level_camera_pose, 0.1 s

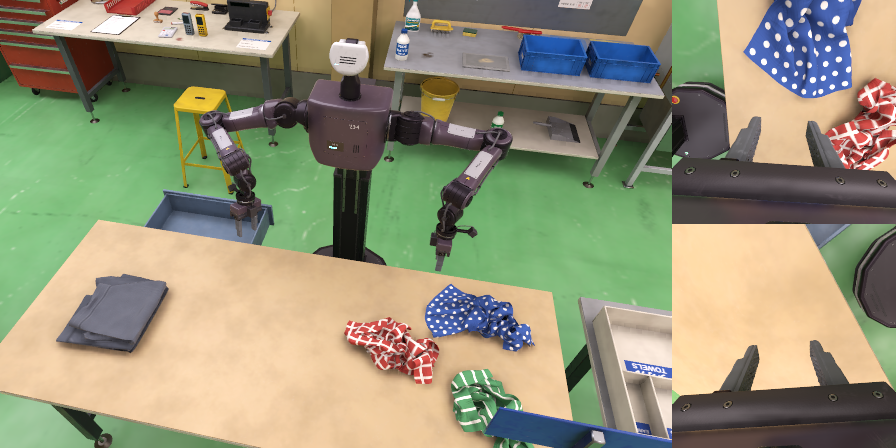R -321 1246 1173, -6 96 -26, 66 23 72, 58. L 376 1235 1014, -4 98 -17, -21 -17 -96, 52. Base. Camera 2217, 1 72 70, 100 -1 0
R420812543494596474566523572058 L594809504496598483479483404052 B500500500

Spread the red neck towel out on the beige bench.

R420812543495597474566523572058 L594809503 B520557499
